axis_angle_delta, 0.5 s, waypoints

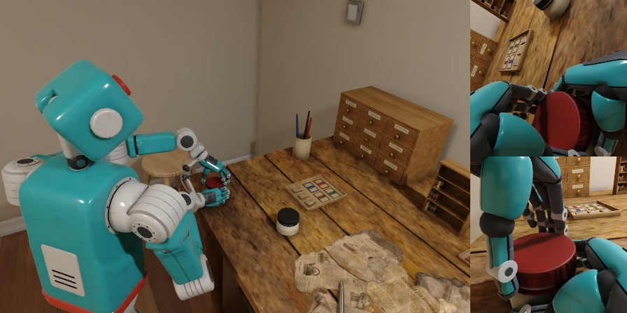R 410 -111 781, 85 23 -48, 33 -94 13, 52, tips 11 1 82, 14 63 83, 3 64 83, -8 62 80, -18 60 71. L 407 -111 810, 0 0 -100, -22 98 0, 59, tips 12 1 82, 13 -67 83, 1 -67 83, -8 -65 81, -18 -63 70. Camera -308 -426 1403, 80 28 -54, 32 -95 -1

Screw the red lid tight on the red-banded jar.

right position: 0.0 0.0 0.0; rotation: -0.67 0.35 -0.65 0.3; gripper: 3.8; thumb: -0.3 2.4 -0.3; index: 0.0 -1.3 0.0; middle: 0.0 -0.6 0.0; ring: -0.1 -0.4 0.0; little: 0.0 0.0 0.0
left position: 0.0 0.0 1.2; rotation: 0.01 0.01 1.00 10.5; gripper: 5.9; thumb: 0.0 0.3 0.0; index: 0.0 0.0 0.0; middle: 0.0 0.0 0.0; ring: 0.0 -0.2 0.0; little: 0.0 -0.3 -0.1
